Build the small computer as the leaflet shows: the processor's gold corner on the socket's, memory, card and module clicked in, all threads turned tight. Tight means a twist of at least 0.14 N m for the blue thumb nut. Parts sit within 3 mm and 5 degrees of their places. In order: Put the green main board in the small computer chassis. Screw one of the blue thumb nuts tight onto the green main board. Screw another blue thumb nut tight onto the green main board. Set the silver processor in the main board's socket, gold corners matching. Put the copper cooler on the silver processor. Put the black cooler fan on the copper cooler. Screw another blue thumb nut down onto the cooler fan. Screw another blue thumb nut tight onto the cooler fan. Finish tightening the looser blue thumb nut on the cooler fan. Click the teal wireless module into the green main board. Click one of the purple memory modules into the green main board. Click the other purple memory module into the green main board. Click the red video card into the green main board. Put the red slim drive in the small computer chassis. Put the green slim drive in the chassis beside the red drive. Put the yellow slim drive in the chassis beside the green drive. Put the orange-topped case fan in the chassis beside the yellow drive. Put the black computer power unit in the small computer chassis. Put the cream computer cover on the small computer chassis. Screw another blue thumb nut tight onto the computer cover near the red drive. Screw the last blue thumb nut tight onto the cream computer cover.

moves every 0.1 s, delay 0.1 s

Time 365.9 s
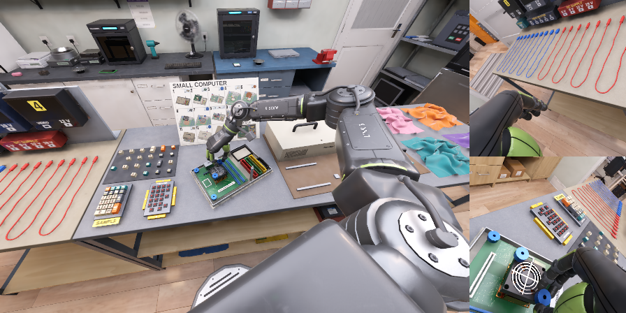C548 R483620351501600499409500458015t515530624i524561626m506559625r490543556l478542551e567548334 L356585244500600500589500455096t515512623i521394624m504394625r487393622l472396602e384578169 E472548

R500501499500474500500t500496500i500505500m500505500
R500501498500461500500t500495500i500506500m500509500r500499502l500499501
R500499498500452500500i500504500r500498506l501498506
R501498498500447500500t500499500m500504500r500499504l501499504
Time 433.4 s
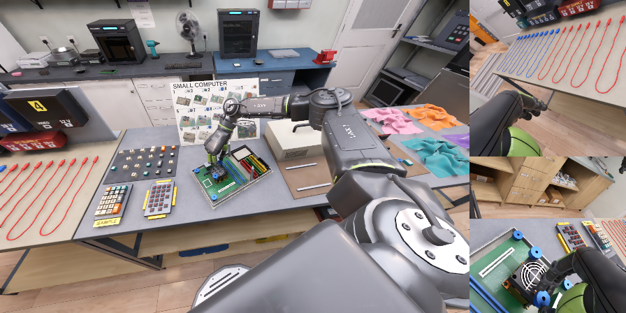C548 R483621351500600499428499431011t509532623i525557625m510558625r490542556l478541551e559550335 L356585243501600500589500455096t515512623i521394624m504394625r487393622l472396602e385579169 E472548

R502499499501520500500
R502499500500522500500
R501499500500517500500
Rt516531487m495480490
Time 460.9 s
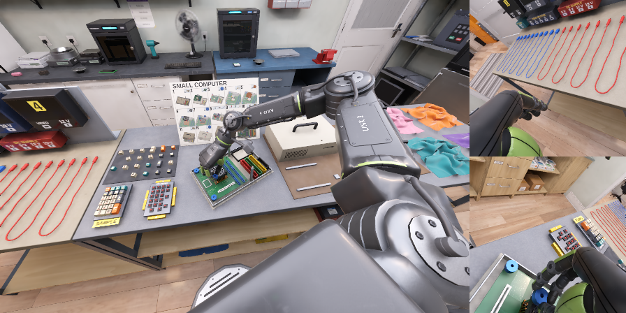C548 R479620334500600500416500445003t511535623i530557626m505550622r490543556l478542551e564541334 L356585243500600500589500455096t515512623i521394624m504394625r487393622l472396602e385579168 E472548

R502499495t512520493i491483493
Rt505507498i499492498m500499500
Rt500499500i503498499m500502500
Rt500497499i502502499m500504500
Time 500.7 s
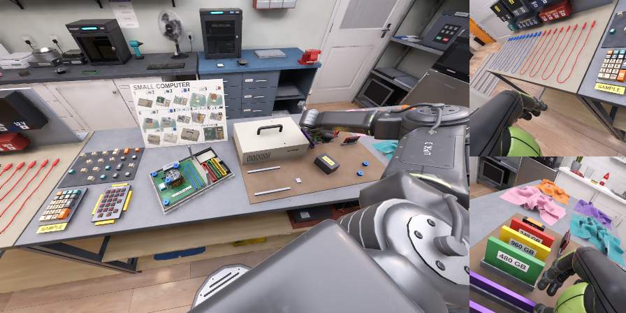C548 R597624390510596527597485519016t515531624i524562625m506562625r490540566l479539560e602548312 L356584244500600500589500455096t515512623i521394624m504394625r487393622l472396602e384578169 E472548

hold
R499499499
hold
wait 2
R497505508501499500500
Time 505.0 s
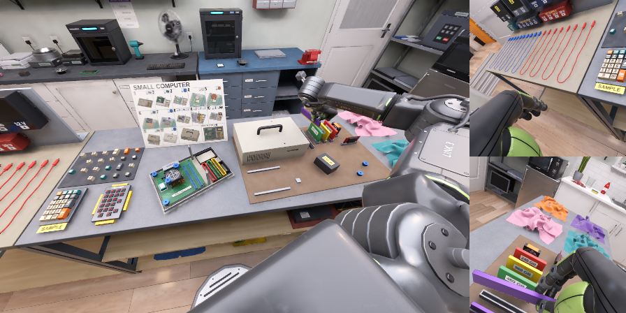C548 R582594389508596528596485523002t514538625i524554626m506556625r490542556l478542551e602544311 L356584244500600500589500455096t515512623i521394624m504394625r487393622l472396602e383578169 E472548

R451498479499496501500
R452500479499496501500e485493514
R453501479499496500500e483491515
R452500478500496501500t503515495m499494497r500501500e479492517
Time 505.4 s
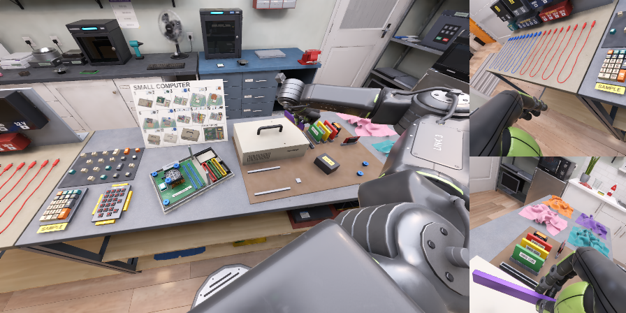C548 R561594380505596528595486529002t514538625i524554626m506556625r490542556l478542551e596541317 L356584244500600500589500455096t515512623i521394624m504394625r487393622l472396602e384578169 E472548

R452500478500496501500e476493518
R452500478499496501500e472493519
R452500478499496501500e469493519
R453499479499496501500e465488518
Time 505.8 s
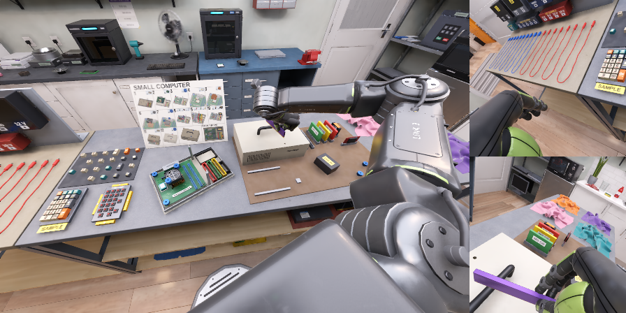C548 R539594371503596528593487535002t514538625i524554626m506556625r490543556l478542551e585538325 L356584244500600500589500455096t515512623i521394624m504394625r487393622l472396602e384578169 E472548

R453499479499496501500e460478516
R454499479499496501500e457476513
R454498478500496501500e455478510
R454499478500496501500e452478507
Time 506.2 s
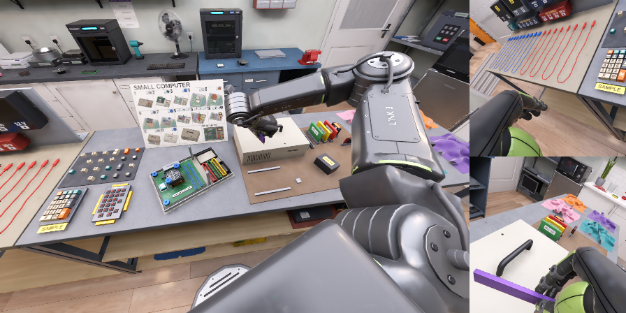C548 R518594361500596528591488541002t514538625i524554626m506556625r490543556l478542551e566528331 L356584244500600500589500455096t515512623i521394624m504394625r487393622l472396602e384578169 E472548

R454499479499496501500e450482504
R454499479499496501500e449482500
R454499479500495501500e451487498
R454498479500495501500e453494497
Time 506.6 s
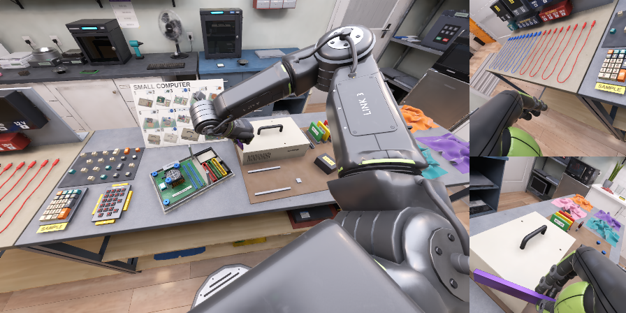C548 R497594352498596528588489547002t514538625i524554626m506556625r490543556l478542551e543521332 L356584244500600500589500455096t515512623i521394624m504394625r487393622l472396602e384578169 E472548

R454500479499496501500e452492492
R454500479500496501500e451491488
R454498479500496501500e454498488
R455500479500496501500e457505488
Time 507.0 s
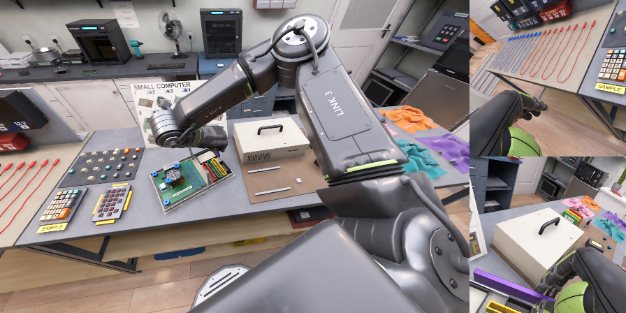C548 R476594343496596527585489552002t514538625i524554626m506556625r490543556l478542551e522519327 L356585244500600500589500455096t515512623i521394624m504394625r487393622l472396602e385578169 E472548

R456505480500496501500e459509487
R460514482500496501500
R472529487500497501500
R485542492500498501500
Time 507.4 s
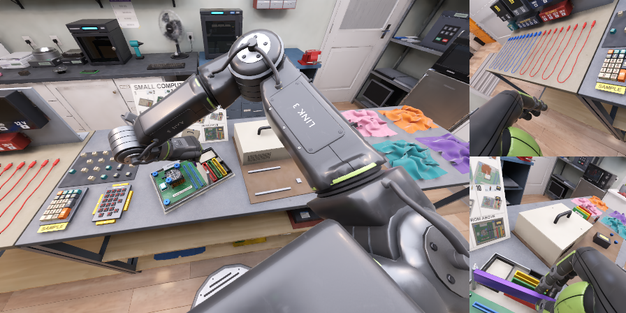C548 R458601336494596527582490556002t514538625i524554626m506556625r490543556l478542551e506525323 L357584244500600500589500455096t515512623i521394624m504394625r487393622l472396602e385578169 E472548

R495547497e487539503
R500544500e496544507
R502534500e499535505
R502522499e499524502
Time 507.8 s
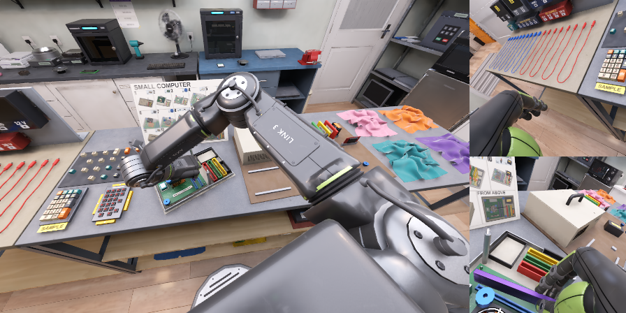C548 R457620335493596526582490557002t514538625i524554626m506556625r490543556l478542551e502542324 L357584244500600500589500455096t515512623i521394624m504394625r487393622l472396602e384578169 E472548

R502509499
R502502499
hold
hold
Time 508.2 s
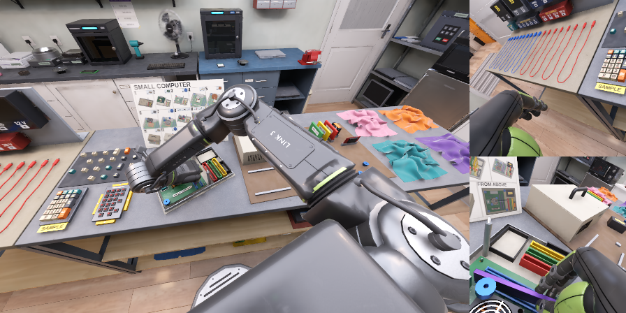C548 R457623335493596527582490557002t514538625i524554626m506556625r490543556l478542551e502545324 L357584244501600500589500455096t515512623i521394624m504394625r487393622l472396602e385578169 E472548

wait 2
R502498500t504515495m500494497
R503499500
R502499500
hold
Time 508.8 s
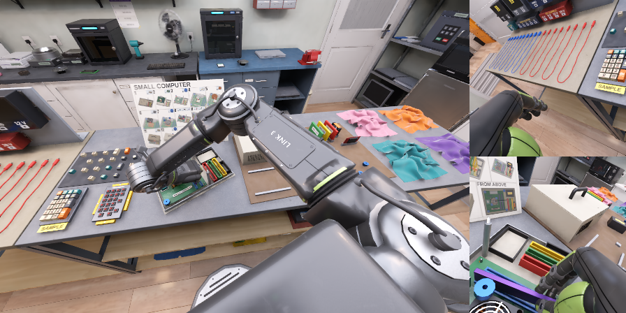C548 R457623335493596527582490557002t515538625i524554626m506555625r490543556l478542551e503545325 L357584244500600500589500455096t515512623i521394624m504394625r487393622l472396602e384578169 E472548

hold
R502501499499502503500
R502502500499505505500
R502503500499505505500
R501502500499504504500
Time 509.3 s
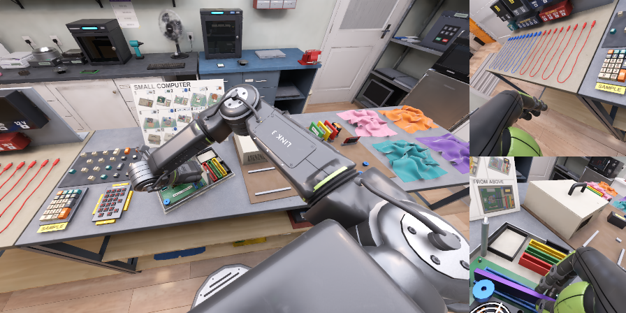C548 R457624335490596526585494553002t515538625i524554626m506555625r490543556l478542551e504546326 L357584244500600500589500455096t515512623i521394624m504394625r487393622l472396602e384578169 E472548

hold
hold
R502499499
hold
hold
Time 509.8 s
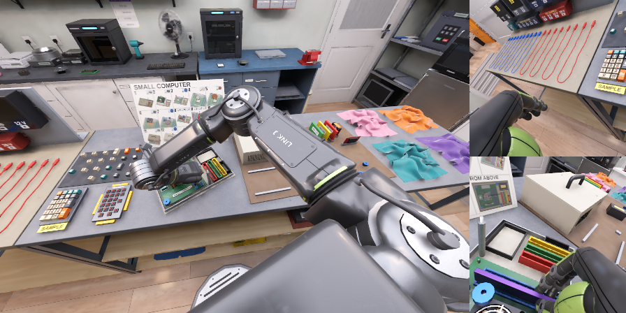C548 R457624335488596526586497551002t515538625i524554626m506555625r490543556l478542551e505546326 L357584244500600500589500455096t515512623i521394624m504394625r487393622l472396602e385578169 E472548

hold
R502502499
R502505499501500501500
R501506499
R501505500
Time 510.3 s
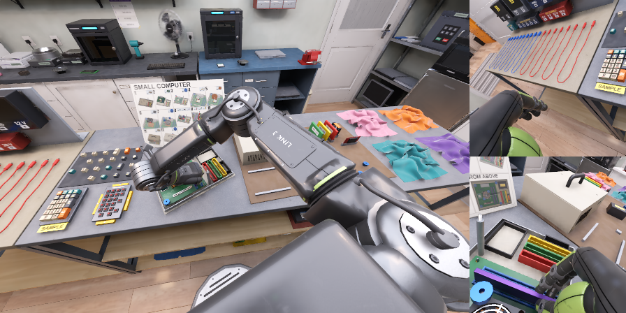C548 R457626335488596526586497551002t515538625i524554626m506555625r490543556l478542551e504547326 L357584244501600500589500455096t515512623i521394624m504394625r487393622l472396602e384578169 E472548

R501502500
hold
hold
Rt502511497i499494498m500496498
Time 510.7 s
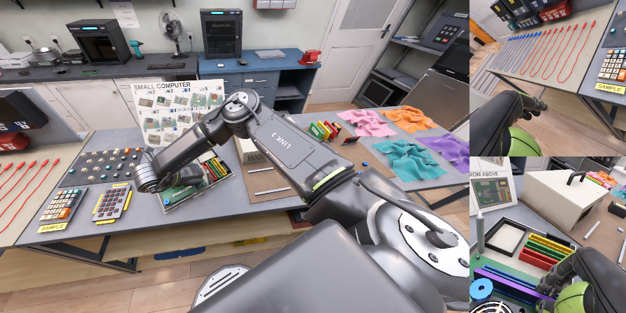C548 R457627335488596526586497551002t515538625i524554626m506555625r490543556l478542551e504548326 L357584244500600500589500455096t515512623i521394624m504394625r487393622l472396602e384578169 E472548

R500500499t501504499i500498499m500499499
R499500499t500499500i500501500m500501500
R499499499t500497500i500503500m500503500
R500497499t500495500i500505500m500505500
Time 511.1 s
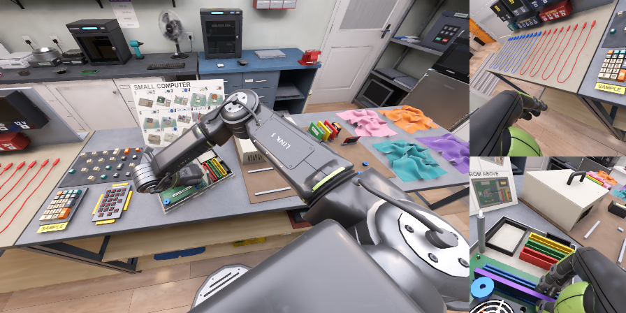C548 R456627335488596526586497551006t514536625i524556626m506557625r490543556l478542551e504548326 L356584244500600500589500455096t515512623i521394624m504394625r487393622l472396602e384578169 E472548

R501495499t501494499i499509499m500507500r500499502l500499503
R501492499t501497499i499505499m500503500r500498506
R502490500r500499504l501498506
R502492500t500501500i500499500l500499503
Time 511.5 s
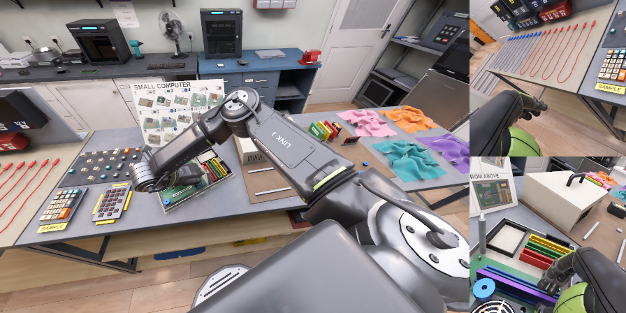C548 R456624334488596526586497551016t515531624i524562625m506562625r490541561l478540554e504546326 L357584244500600500589500455096t515512623i521394624m504394625r487393622l472396602e385578169 E472548

R502495500r500500502
R501497500l500500502
hold
Rr500500502
Rl501500502
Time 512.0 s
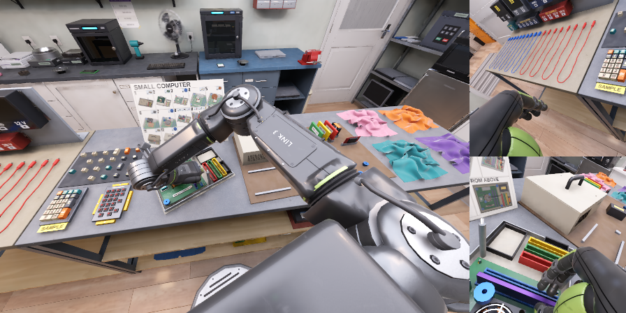C548 R456623335488596526586497551014t515532624i524561625m506562625r490541564l478539558e504545326 L357584244501600500589500455096t515512623i521394624m504394625r487393622l472396602e385578169 E472548

Rt500504500i500495500m500496500r500499503
R500499502498499499500
R499498505495499498500t500504500i500495500m500496500
R498498506494499497500t500504500i500495500m500496500
R498498506495499497500t500504500i500495500m500496500
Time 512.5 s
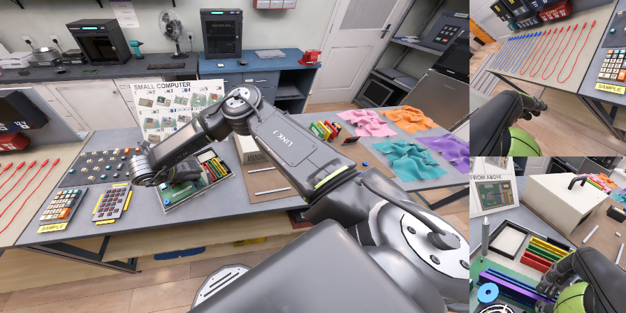C548 R456623336490597520585497552004t515537624i524556626m506557625r490540566l479539559e504545326 L357584244500600500589500455096t515512623i521394624m504394625r487393622l472396602e384578169 E472548

R498498505495499498500t500504500i500495500m500496500
R498498505495499498500t500504500m500496500
R498498506495499498500t500502500m501500500
R498499505495499498500t500506498i499496498m500497499r500500499
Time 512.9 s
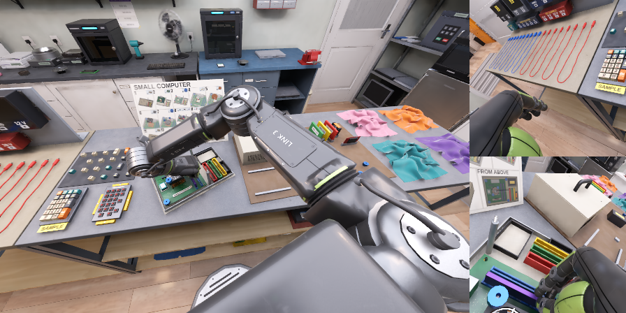C548 R454623339494599513585498553000t515541625i524551626m506553625r490540566l479539559e504546325 L357584244500600500589500455096t515512623i521394624m504394625r487393622l472396602e385578169 E472548

R498499505495499498500t501513495i498493497m499494497r500500497l500500498
R498498506495499497500t502519492i497490496m499491496
R498498506495499497500t501510496i498494498m500496498r500500497l501500497
R498498505495499498500t501501499i499498499m501500500r500500497
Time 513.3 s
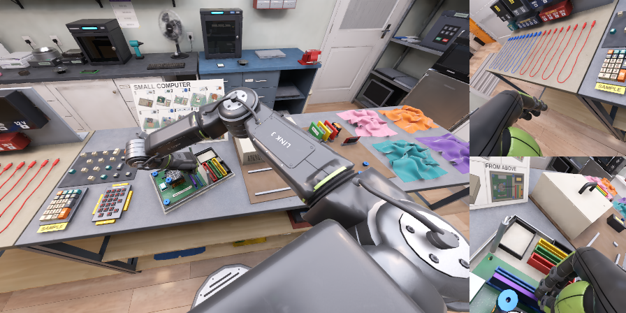C548 R453623341498600504584499555000t515544623i524550625m506551624r491540563l479539557e502547324 L357584244500600500589500455096t515512623i521394624m504394625r487393622l472396602e385578169 E472548

R498498504496499498500t501501500l500500498
R499498504497499499500t500502499i500499499m499500500r499501498l500500498e496507499
Rm499500500l500501498
Rl500501499
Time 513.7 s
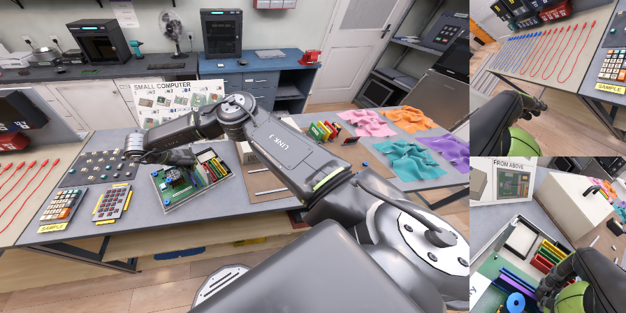C548 R452623342500600499583500556000t515542623i524551625m506552625r490541560l479540554e502549324 L357584244500600500589500455096t515512623i521394624m504394625r487393622l472396602e385578169 E472548

R501499499500500500500t501503500i499497500m500499500r500501500
hold
hold
R502502500l500500501
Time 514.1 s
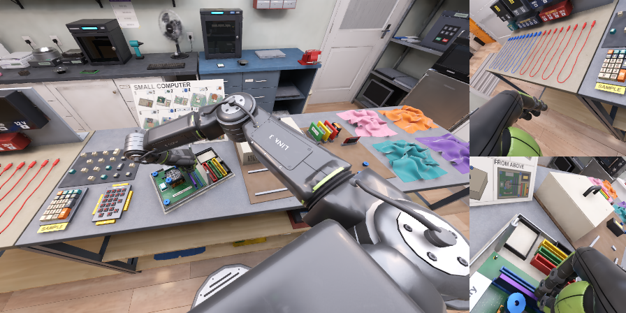C548 R452623342500600499583500556000t515542624i524550626m506551625r490541560l479541554e502549324 L357584244500600500589500455096t515512623i521394624m504394625r487393622l472396602e385578169 E472548

R502506501501499500500e499509499 Le500500499
R501507500r500500501e499511499
R501505500500500500500e500510499
R501507500t501510496i499495498m500497499
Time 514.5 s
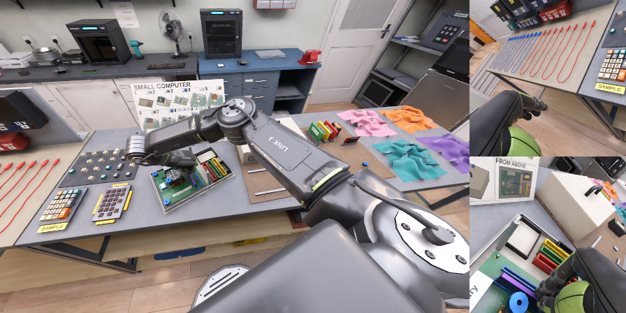C548 R452624343501600500583499556000t515542624i523550626m506550624r490541561l478541555e502552324 L357584244500600500589500455096t515512623i521394624m504394625r487393622l472396602e384578169 E472548

R501510500t502518493i498492496m500493497r500500499l501500499
R501512499t503520492i497492496m500493497r500501497l501501498
R501513499e501513499
Ri497490496r500501497l500501498
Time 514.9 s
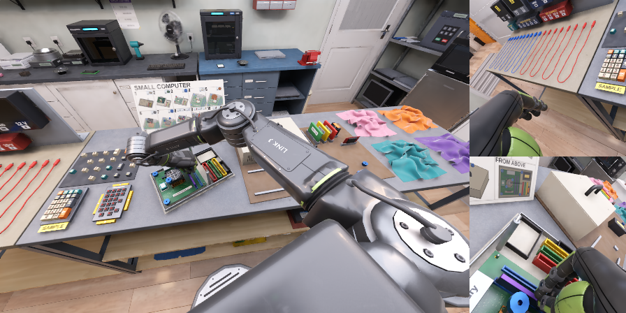C548 R451625344500600501583499556000t515543624i523549625m506548623r490542559l479541553e501554325 L356584244500600500589500455096t515512623i521394624m504394625r487393622l472396602e384578170 E472548

Rl500500498
Rr499501498
Ri498492496
hold
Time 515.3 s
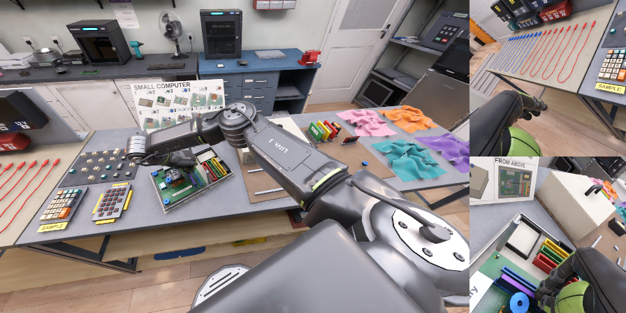C548 R451625344500600501583499556000t515543624i524549625m506548623r490543556l478541552e502554325 L356584244500600500589500455096t515512623i521394624m504394625r487393622l472396602e384578170 E472548

Ri497490496
hold
R500509499
R501505499
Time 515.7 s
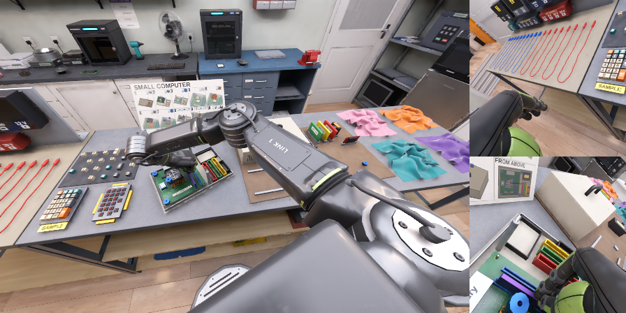C548 R452624344501600501583499556000t515544624i524548625m506549623r489543556l478541551e502554325 L356584244500600500589500455096t515512623i521394624m504394625r487393622l472396602e384578170 E472548

R501503499t502515494i498494497m499496499
R501501499t502514494
R501499499t502516493m499495498
R501498499t502518492i496490496m499493497
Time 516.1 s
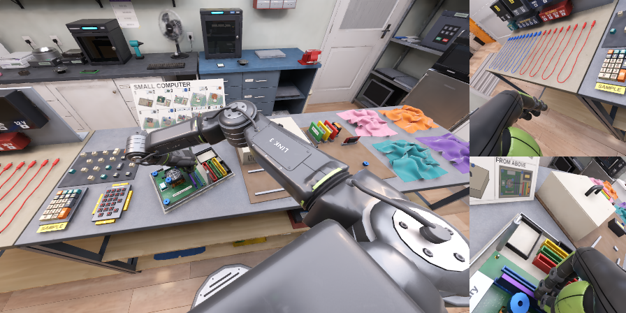C548 R452624343501600500583499556000t515544624i524549625m506549624r489543556l478541551e502553324 L356584244501600500589499455096t515512623i521394624m504394625r487393622l472396602e384577169 E472548

R501497499
R501496499i497491496
R502494499
R502493499
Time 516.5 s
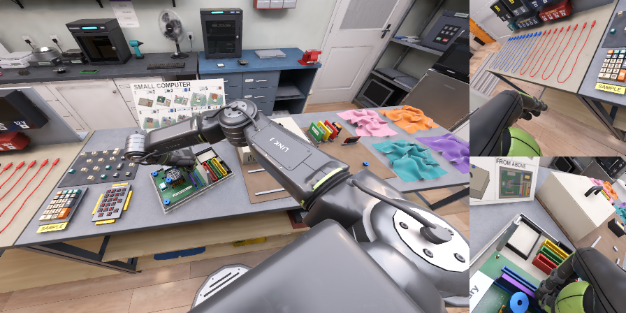C548 R452623343501600500583500556000t514545623i523549625m505549624r489543556l478541551e503552325 L357584244501600500589500455096t515512623i521394624m504394625r487393622l472396602e384578169 E472548

hold
hold
Rr500500499
Rt502514494i498493497m501495497r500501498l500501499
Rt501505498i499498499m501500500l500501498
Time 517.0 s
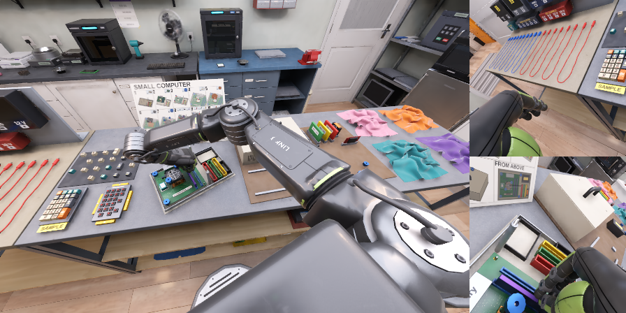C548 R452622342501600500583500556000t515545623i524549625m505549624r490543556l478542551e503552325 L357584244500600500589500455096t515512623i521394624m504394625r487393622l472396602e384578169 E472548

Rt501501500i500499500m501502501r500501500l500500499
Ri500499500r500499502l501499502
Rt500501499r500498504l501498503
R502496500i499499499l501499503
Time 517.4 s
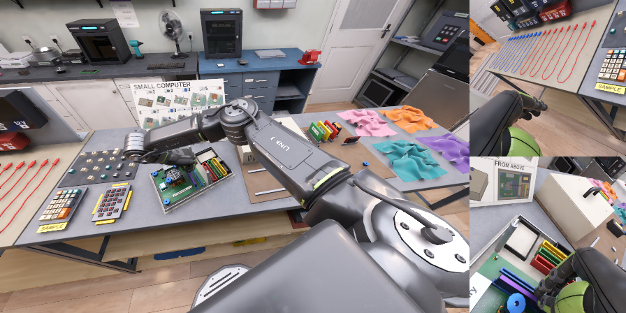C548 R452622342501600500583500556000t515543624i525551626m506551625r490542557l478541552e503552325 L357584244500600500589500455096t515512623i521394624m504394625r487393622l472396602e384578169 E472548

R507486502r500499503l501499503
R514475505500501501500i499499499e513479508 Le501500500
R528473512500502502500e525471513
R537479516499503502500
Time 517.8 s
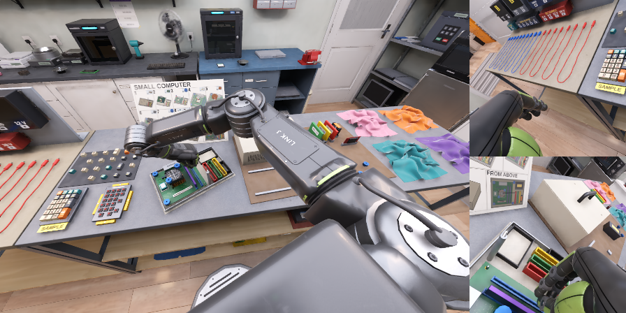C548 R458614346499600500583501555000t515543623i524551625m506551625r490541560l479540555e510544329 L357585244500600500589500455096t515512623i521394624m504394625r487393622l472396602e385578169 E472548

R527489510
R510495503499501501500
hold
R499499499
